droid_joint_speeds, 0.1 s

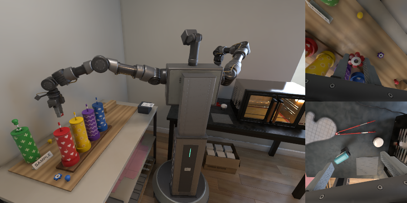R joints 126 38 -130 87 -76 28 133, 564 -386 1114, 0 0 -100, 0 -100 0, 110. L joints 41 119 -136 46 4 66 -2, -157 878 1066, 0 0 -100, 97 25 0, 34. Torso joints 775. Base. Camera -942 248 1532, 90 2 -43, 3 -100 0

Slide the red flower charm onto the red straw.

[0.00, 0.00, 0.00, 0.00, 0.00, 0.00, 0.00, 0.00, 0.22, 0.24, -0.39, -0.11, 0.33, 0.18, -0.68, 0.74, 0.000, 0.000, 0.000, 0.00]
